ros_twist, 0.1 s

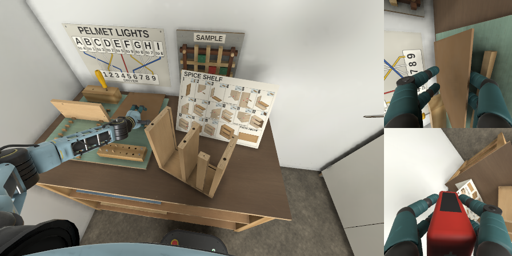R 365 -399 468, 63 1 -78, -60 65 -48, 33, tips 20 -23 130, 19 27 130, -19 24 130, -19 -25 131. L 643 346 64, 86 0 -50, -50 0 -86, 31, tips 19 24 131, 19 -24 131, -19 -24 131, -19 24 131. Base. Head 8 52. Camera 128 10 656, 61 9 -79, 14 -99 0

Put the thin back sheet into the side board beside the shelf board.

right_twist: {linear: {x: 0.000, y: 0.000, z: 0.000}, angular: {x: 0.00, y: 0.00, z: 0.00}}
right_gripper: {position: 0.019}
right_thumb: {thumb_x: 0.000, thumb_y: 0.000, thumb_z: 0.000}
right_index: {index_x: 0.000, index_y: 0.000, index_z: 0.000}
right_middle: {middle_x: 0.000, middle_y: 0.000, middle_z: 0.000}
right_ring: {ring_x: 0.000, ring_y: 0.000, ring_z: 0.000}
left_twist: {linear: {x: -0.014, y: -0.015, z: 0.007}, angular: {x: 0.00, y: 0.03, z: 0.11}}
left_gripper: {position: 0.031}
left_thumb: {thumb_x: 0.000, thumb_y: 0.000, thumb_z: 0.000}
left_index: {index_x: 0.000, index_y: 0.000, index_z: 0.000}
left_middle: {middle_x: 0.000, middle_y: 0.000, middle_z: 0.000}
left_ring: {ring_x: 0.000, ring_y: 0.000, ring_z: 0.000}
cmd_vel: {linear: {x: 0.000, y: 0.000}, angular: {z: 0.00}}
head: {pan: 0.00, tilt: 0.00}
